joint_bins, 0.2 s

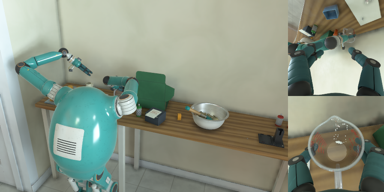R joints 111 13 -91 60 -133 70 2, 689 85 74, 76 -9 -65, -12 -99 0, 94, tips 0 -56 146, 12 56 147, -12 54 147. L joints 71 107 -29 118 -49 57 81, 452 234 296, 38 -62 -69, 74 65 -18, 65, tips 0 41 146, 12 -41 147, -12 -40 146. Torso joints 434. Base. Camera -1157 -725 1027, 85 27 -45, 32 -95 3

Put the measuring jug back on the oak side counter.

128 128 128 128 128 128 128 187 128 106 129 128 146 128 128 147 129 128 128 128 128 128 128 128 131 128 128 128 128 128 128 128 128 128 128 128 128 128
